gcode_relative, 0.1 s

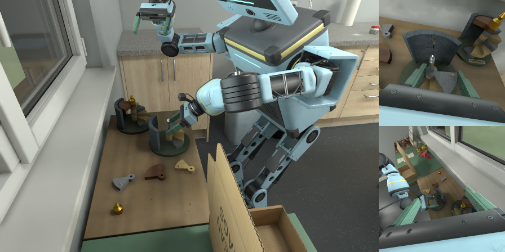R 488 -208 408, 46 67 -58, 82 -57 0, 110. L 488 -29 69, 72 -29 -63, -37 -93 -1, 72. Base. Camera 752 765 639, -34 -76 -56, -91 41 0

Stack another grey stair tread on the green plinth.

T2 G91 G1 X0.2 Y-0.3 Z1.4 A0.0 B-0.3 C0.0 S62.2
